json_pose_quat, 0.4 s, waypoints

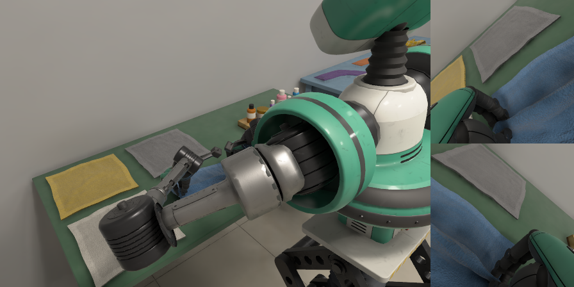R 461 -10 34, 0 0 -100, 100 -7 0, 0, tips 17 33 124, 22 49 125, 6 46 125, -10 43 56, -22 42 51. L 475 206 34, 0 0 -100, -100 7 0, 0, tips 18 -46 121, 24 -60 126, 6 -56 123, -10 -43 56, -22 -42 51. Base. Camera -212 577 694, 68 -51 -53, -62 -78 -4
{"right": {"position": [0.461, -0.010, 0.034], "rotation": [0.003, 0.733, 0.680, 0.000], "gripper": 0.000, "thumb": [0.017, 0.033, 0.124], "index": [0.022, 0.049, 0.125], "middle": [0.006, 0.046, 0.125], "ring": [-0.010, 0.043, 0.056], "little": [-0.022, 0.042, 0.051]}, "left": {"position": [0.475, 0.206, 0.034], "rotation": [0.001, 0.680, -0.733, 0.002], "gripper": 0.000, "thumb": [0.018, -0.046, 0.121], "index": [0.024, -0.060, 0.126], "middle": [0.006, -0.056, 0.123], "ring": [-0.010, -0.043, 0.056], "little": [-0.022, -0.042, 0.051]}, "base": [0.000, 0.000, 0.000]}

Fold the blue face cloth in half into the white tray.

{"right": {"position": [0.461, -0.010, 0.071], "rotation": [0.004, 0.733, 0.680, -0.001], "thumb": [0.019, 0.067, 0.108], "index": [0.018, 0.032, 0.117], "middle": [0.004, 0.030, 0.115], "ring": [-0.011, 0.043, 0.056], "little": [-0.021, 0.041, 0.051]}, "left": {"position": [0.475, 0.206, 0.071], "thumb": [0.019, -0.070, 0.108], "index": [0.020, -0.041, 0.118], "middle": [0.005, -0.047, 0.118], "little": [-0.021, -0.041, 0.051]}}
